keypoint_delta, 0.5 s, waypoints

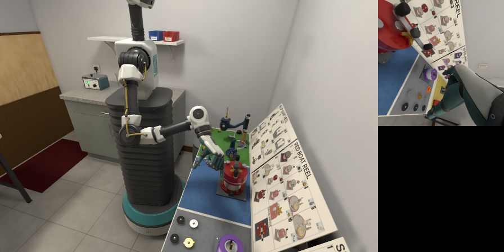R 86 501 503, -30 82 -49, 86 0 -51, 71, tips 15 -12 123, 15 105 124, 6 43 74, -10 40 66, -21 39 59. Base. Camera 712, 1 51 86, 100 -2 0

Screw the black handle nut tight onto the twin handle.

done
